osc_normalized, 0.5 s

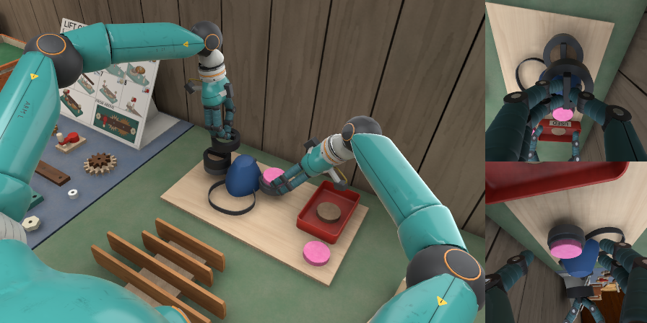R 628 37 98, 9 59 -80, -99 13 -1, 86, tips 0 -52 146, 12 51 147, -12 51 147. L 620 226 152, 5 -17 -98, 99 11 3, 3, tips 0 11 144, 12 -9 146, -12 -9 146. Base. Camera 10 -227 691, 64 42 -64, 56 -83 2

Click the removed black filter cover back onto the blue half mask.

[0.009, 0.058, -0.085, 0.000, 0.000, 0.000, -0.37, 0.000, 0.000, 0.000, 0.000, 0.000, 0.000, 0.000, 0.000, 0.000, 0.000, 0.000, 0.000, 0.000, 0.000, 0.000, 1.00, 0.000, 0.000, 0.000, 0.000, 0.000, 0.000, 0.000, 0.000, 0.000, 0.000, 0.000, 0.000]
